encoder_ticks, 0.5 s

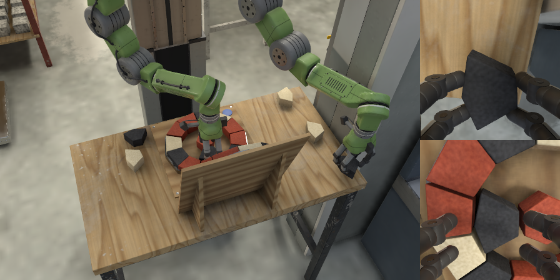R joints -32 -12 34 87 125 141 -15, 390 -6 74, 0 0 -100, -99 15 0, 62, tips 18 -38 146, 18 40 146, -18 37 147, -18 -41 146. L joints 21 35 8 54 140 118 35, 591 394 70, 1 0 -100, -10 100 0, 43, tips 19 30 146, 18 -30 146, -18 -26 146, -18 25 145. Torso joints 829. Base. Camera 1208 -290 1161, -60 21 -77, 33 94 0
1687,1909,2439,3042,3471,3653,1882,62,18,-38,146,18,40,146,-18,37,147,-18,-41,146,2287,2441,2138,2660,3645,3388,2445,43,19,30,146,18,-30,146,-18,-26,146,-18,25,145,829,0,0,2048

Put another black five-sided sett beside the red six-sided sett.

1915,1901,2436,3077,3437,3698,2034,60,18,-38,146,18,39,146,-18,37,147,-18,-39,146,2211,2141,2351,2886,3495,3624,1940,29,18,8,140,18,1,136,-18,-2,137,-18,2,137,829,0,0,2048
